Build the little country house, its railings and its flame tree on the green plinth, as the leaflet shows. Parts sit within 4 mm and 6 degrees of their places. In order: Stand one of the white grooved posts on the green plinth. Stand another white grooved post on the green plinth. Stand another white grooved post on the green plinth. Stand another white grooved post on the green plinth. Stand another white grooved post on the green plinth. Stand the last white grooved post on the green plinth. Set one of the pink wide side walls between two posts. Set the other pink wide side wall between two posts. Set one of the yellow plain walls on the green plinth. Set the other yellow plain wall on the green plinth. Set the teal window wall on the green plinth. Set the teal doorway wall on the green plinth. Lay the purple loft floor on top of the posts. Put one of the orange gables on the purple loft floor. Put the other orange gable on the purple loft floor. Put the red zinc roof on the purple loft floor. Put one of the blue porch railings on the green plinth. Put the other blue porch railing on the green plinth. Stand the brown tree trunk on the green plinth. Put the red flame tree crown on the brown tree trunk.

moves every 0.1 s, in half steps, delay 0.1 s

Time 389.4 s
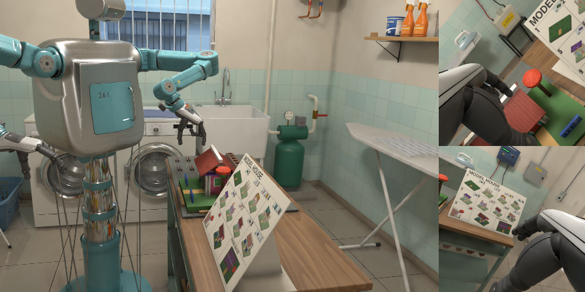C516 R381589496533592521594470482096t515488623i521606624m504606625e308499517 L476593600500600500400500497049t515497624i515409626m506457574e487522658

hold
hold
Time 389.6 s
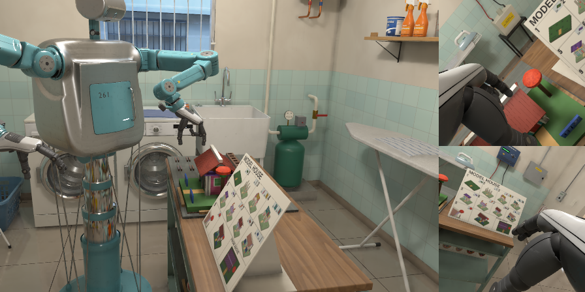C516 R381589496533592521594470482096t515488623i521606624m504606625e308499517 L476593600500600500400500497049t515497624i515409626m506457574e487522658

done
